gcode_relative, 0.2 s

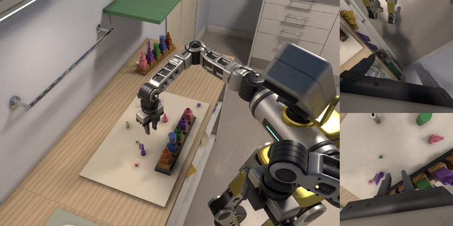R 408 -363 903, -1 0 -100, -92 -40 1, 29. L 329 234 1204, 0 0 -100, 0 100 0, 110. Base. Camera 640 445 1837, -26 -66 -70, -94 35 1

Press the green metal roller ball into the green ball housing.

T1 G91 G1 X35.3 Y-13.2 Z-22.1
